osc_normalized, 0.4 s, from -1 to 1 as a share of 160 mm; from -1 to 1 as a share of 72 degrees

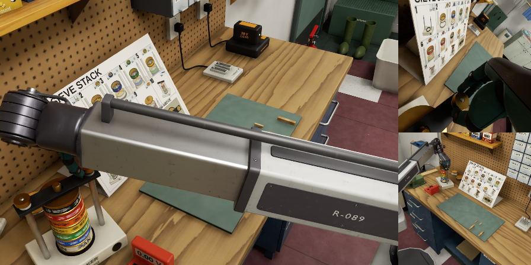R 687 227 239, -1 0 -100, 19 -98 0, 27, tips 14 25 122, 23 66 123, 6 67 123, -8 30 71, -17 30 61. Base. Camera 166 541 794, 46 -62 -64, -80 -60 0

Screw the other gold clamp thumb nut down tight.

[0.003, 0.006, -0.005, 0.008, -0.001, 0.627, 0.31, 0.001, -0.018, 0.002, 0.001, 0.022, 0.001, 0.000, 0.024, 0.002, 0.000, 0.000, 0.000, 0.000, 0.000, 0.000, 0.000, 0.000, 0.000]
